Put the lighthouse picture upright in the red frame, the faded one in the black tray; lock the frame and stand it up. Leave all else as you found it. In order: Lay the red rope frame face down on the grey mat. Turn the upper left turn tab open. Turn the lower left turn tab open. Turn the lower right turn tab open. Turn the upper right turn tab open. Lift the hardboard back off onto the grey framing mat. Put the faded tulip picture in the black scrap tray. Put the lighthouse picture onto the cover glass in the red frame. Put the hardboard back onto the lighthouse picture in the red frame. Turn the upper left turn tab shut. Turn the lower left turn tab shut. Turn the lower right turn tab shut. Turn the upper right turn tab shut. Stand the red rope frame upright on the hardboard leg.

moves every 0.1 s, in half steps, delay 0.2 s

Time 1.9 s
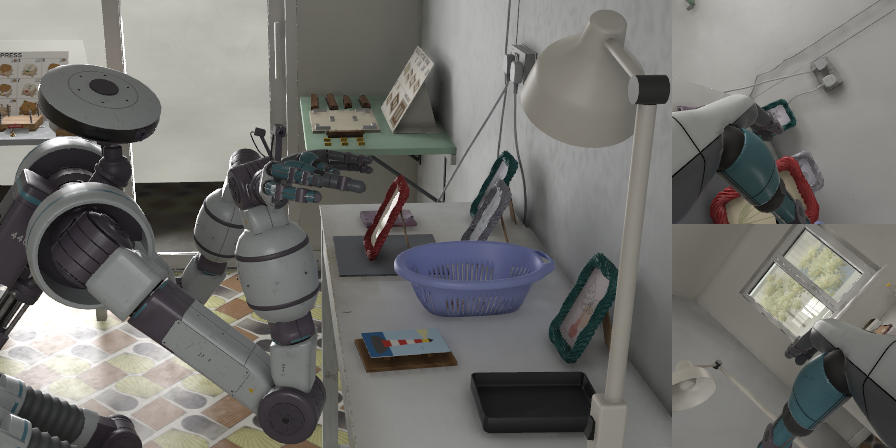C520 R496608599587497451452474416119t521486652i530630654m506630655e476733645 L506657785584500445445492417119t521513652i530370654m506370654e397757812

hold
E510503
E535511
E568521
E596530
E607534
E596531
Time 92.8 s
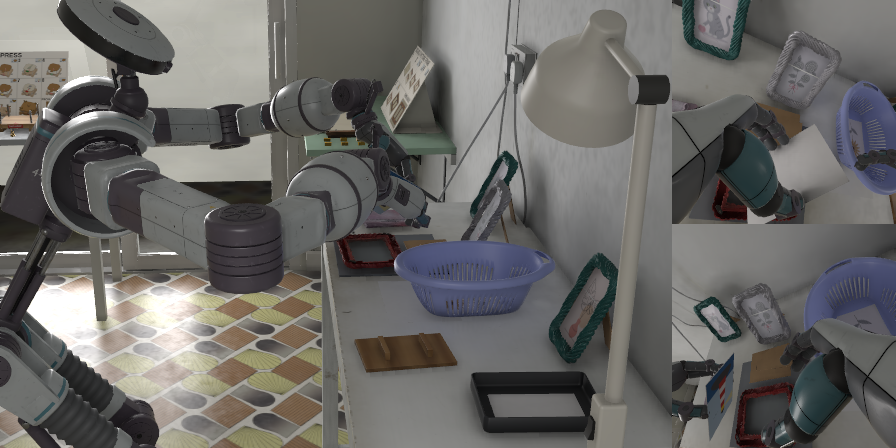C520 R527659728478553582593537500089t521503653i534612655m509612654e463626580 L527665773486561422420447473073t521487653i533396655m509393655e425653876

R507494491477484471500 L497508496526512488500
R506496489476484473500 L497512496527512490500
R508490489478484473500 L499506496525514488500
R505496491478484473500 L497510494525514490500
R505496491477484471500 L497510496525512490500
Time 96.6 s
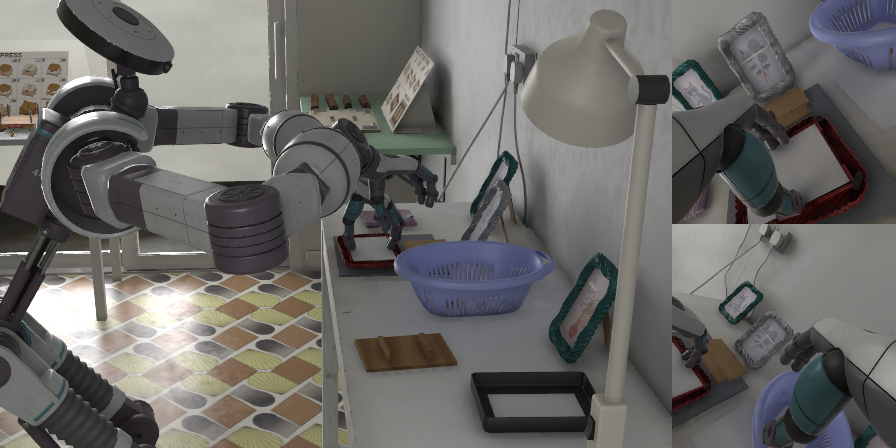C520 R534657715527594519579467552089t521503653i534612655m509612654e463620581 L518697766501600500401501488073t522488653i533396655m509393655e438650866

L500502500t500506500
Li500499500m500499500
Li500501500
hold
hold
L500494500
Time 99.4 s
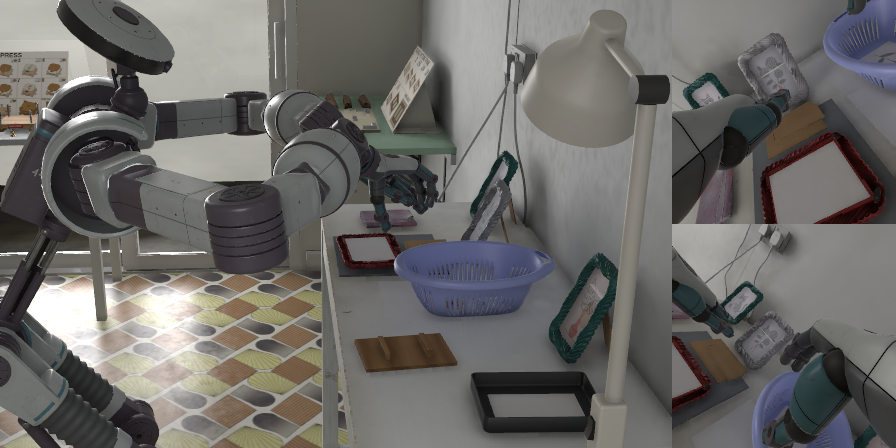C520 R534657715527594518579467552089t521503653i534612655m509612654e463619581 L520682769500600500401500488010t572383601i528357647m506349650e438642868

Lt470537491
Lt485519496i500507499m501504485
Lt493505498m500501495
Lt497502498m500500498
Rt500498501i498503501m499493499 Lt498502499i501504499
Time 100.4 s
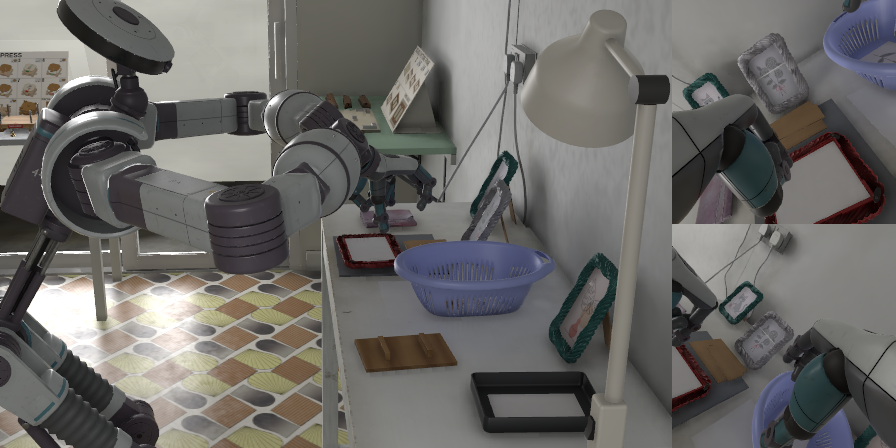C520 R534657715527594518579467552083t521493654i527623655m507569630e463619581 L520682769501600500401500488000t530445600i526438654m508446593e438642868

Ri498503499m501497491
Rm500500493
Rm500500495
hold
Rt500506502i500498501 L500500500500502498500
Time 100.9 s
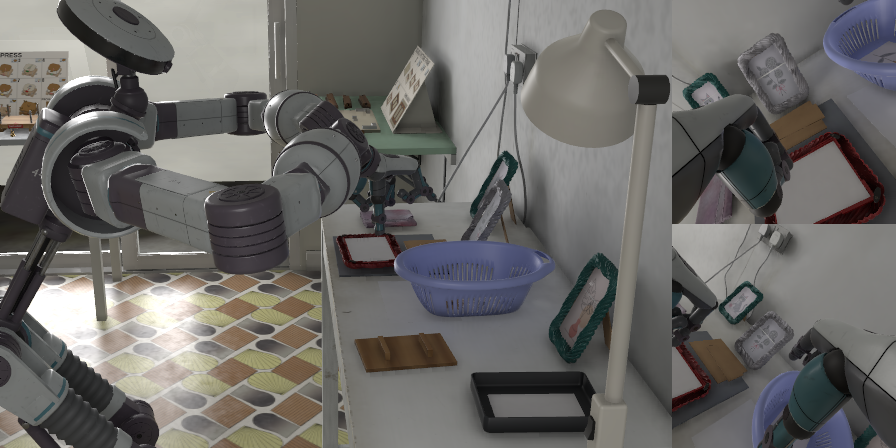C520 R534657715527594518579467552085t521487652i522630653m508554594e463619581 L520682769501600500401500488000t530445600i526440654m508446593e438642868

Rt500509501i500495501 L496508501498510490500
Rt500512501i500492502 L492518501497520482500
Rt500511500i500492501 L486524502497526478500e449522536
Rt500510500i500494499 L486524502496528476500
Rt500510500i499495498 L486524502496528474500
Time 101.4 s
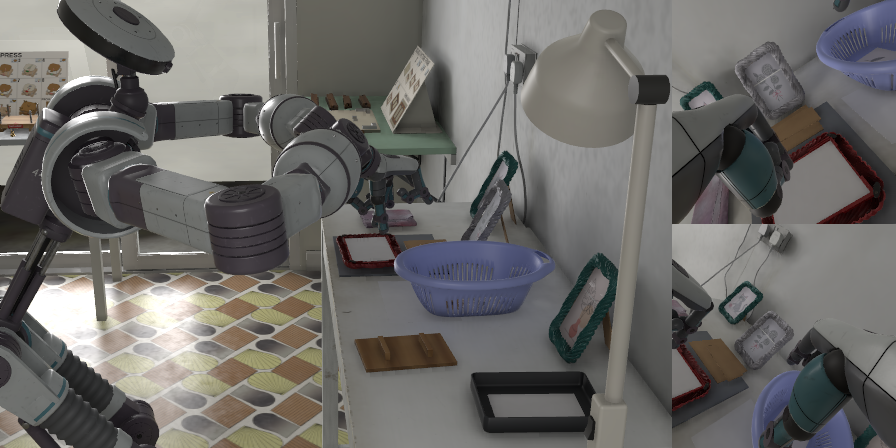C520 R534657715527594519579467552065t521500653i522617656m508554593e463619581 L519685769511599498401511499000t530445600i526440654m508446593e432645872

Rt500510499 L488524502496528474500
Rt501510494i500496499 L488524502496528476500
Rt502511487i500493500 L488524504496528476500
Rt502510484i500491496 L488526502494528477500
Rt501505489i501490490 L488526504494526477500
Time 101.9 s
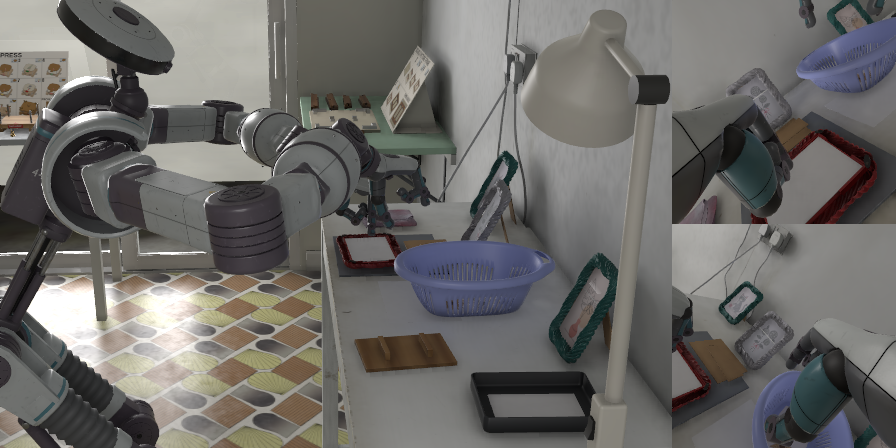C520 R534657715527594519579467552044t523517647i521608655m508554593e463619581 L517690769530595491408532523000t530445600i526440654m508446593e417652880

Rt501504492i503491485 L492528503498518484500e458518517
Rt501503496i503491485 L496528503499508492500e479512505
Rt500504497i499501502 L502524498
Rt500505498i499501507m500500497 L502518500
Rt500499500i501498496m501500500 L501512504
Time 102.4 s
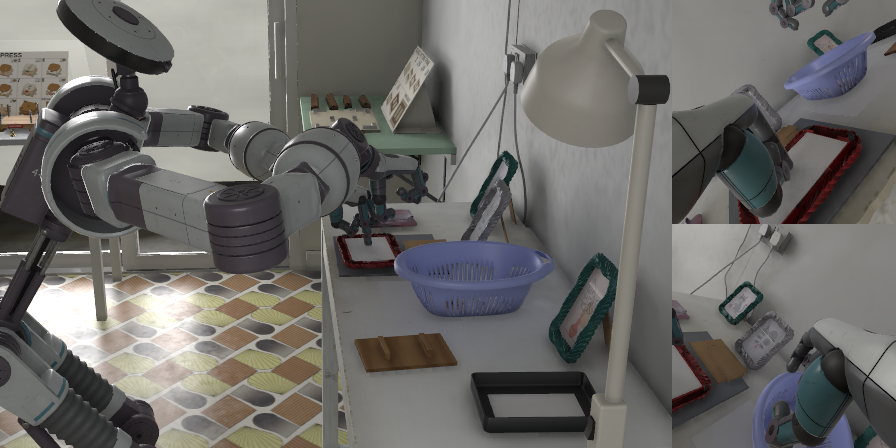C520 R534657715527594519579467552028t525526633i524594639m508554593e463619581 L515697769540591485416543534000t530445600i526440654m508446593e408657883

Rt500499500i502497492m500500501 L502504510
Ri501499492 L505504509
Rt500501500i499502501 L509504505
Rt500503500i500498502m500500498 L509504495
Rt500499500i501498499m501500500 L506504489i500501500
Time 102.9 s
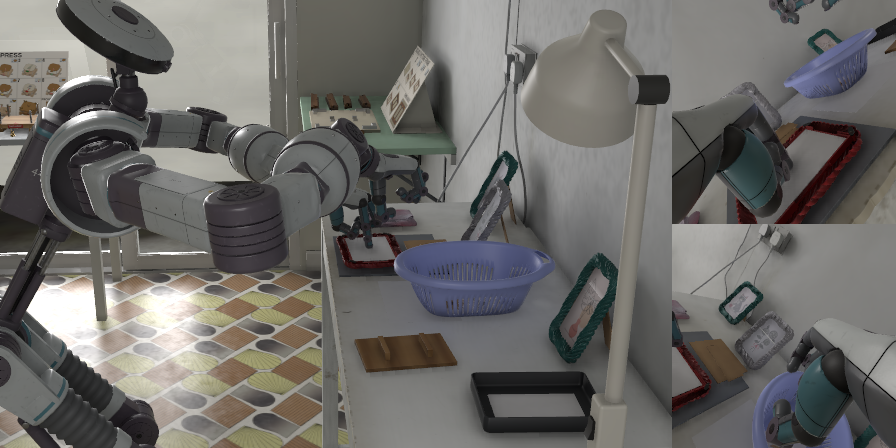C520 R534657715527594519579467552027t524526633i524593636m508554593e463619581 L516698770540590484416543534000t530445600i526440654m508446593e407658884

Rt500501500i500498498m500500499 L496504488
Rt500498501i500502499m500500501 L489504494
Rt500499500i500499499 L488502504
Ri500499499 L496502511i500502499
L503504510
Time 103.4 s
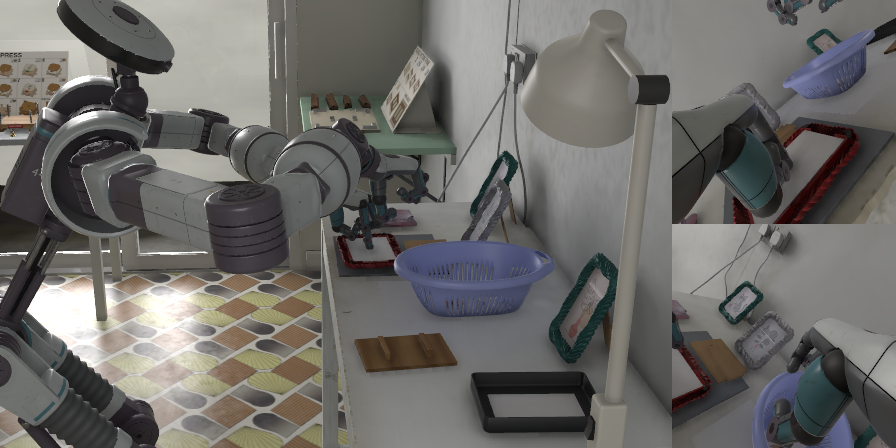C520 R534657715527594519579467552026t524527633i524592636m509554592e463619581 L516698768540590484416543534000t530445600i526439654m508446593e408659883

R503502504498502500500 L511502506
R512512537497508505500 L510496502
R524524577496518511500 L507486503
R530532603494522515500e610480611 L506456513i500499500e502464510
R531534609494524515500e605478622 L506426527500500502500e496440517
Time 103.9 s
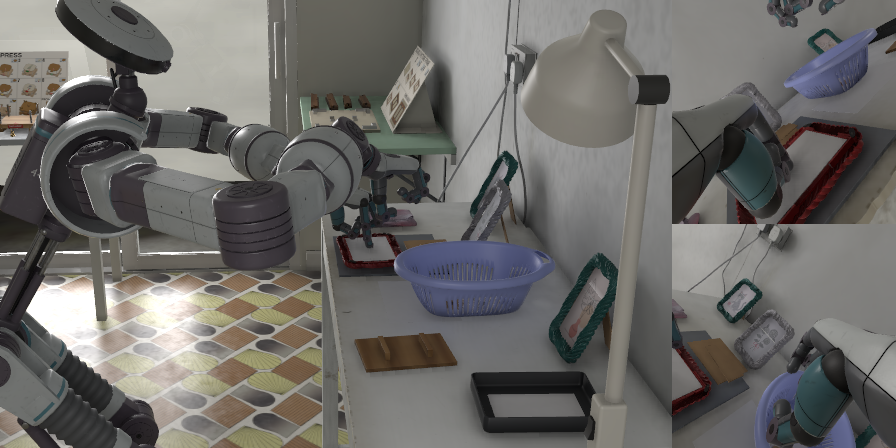C520 R536659721525596516583471547026t524526633i525591635m509554593e472618589 L517696769540590485416543534000t530446600i526441653m508446593e408658883

R530530605494524513500e594480627 L510418551501502504500e479428523
R528530601494524513500e585486631 L513432573501504504500i500499501e458434529
R529530601494524513500e575490634 L518448590501506506500e450436528
R530532605494524513500e565494636 L521454598501506506500e451442524
R530534605494522513500e557498637 L523454600501506506500e456444519
